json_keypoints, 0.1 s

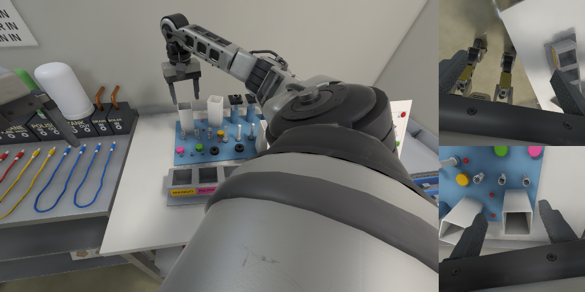R 459 -505 203, -1 1 -100, 60 80 0, 68. L 396 -78 335, 0 0 -100, 0 -100 0, 110. Base. Head -61 46. Camera 80 -70 540, 34 -61 -72, -87 -49 0
{"right": {"points": [460.6, -506.0, 323.0, 432.9, -540.1, 202.9, 485.6, -469.4, 203.1]}, "left": {"points": [395.8, -77.8, 454.8, 396.2, -142.9, 334.8, 395.9, -12.9, 334.7]}, "base": [0.0, 0.0, 0.000], "head": [-1.057, 0.798]}

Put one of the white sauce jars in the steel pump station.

{"right": {"points": [491.6, -532.9, 298.0, 461.5, -564.6, 177.8, 523.0, -501.3, 178.2]}, "left": {"points": [396.0, -77.8, 454.6, 396.2, -142.9, 334.6, 396.0, -12.9, 334.6]}}
